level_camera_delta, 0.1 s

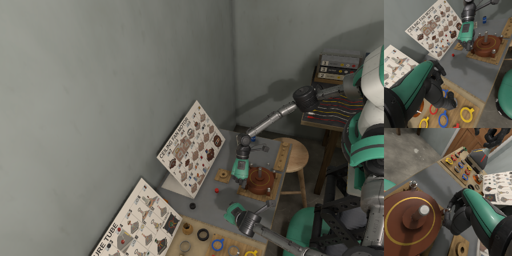R 92 1175 791, 1 100 0, -28 0 -96, 2, tips 18 35 107, 18 58 108, 7 44 63, -10 43 56, -22 42 51. L 54 1047 539, 16 98 9, 52 -1 -85, 31, tips 16 -15 107, 16 -78 108, 6 -44 75, -10 -40 66, -22 -39 59. Base. Camera 1235, -9 70 71, 99 13 0

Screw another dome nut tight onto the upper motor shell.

R500502500500500500498t502513493i503488493m500500500r500500500l500500500 L500500500500500500501t500500501i500500501m499500500r500500500l500500500 B500500500
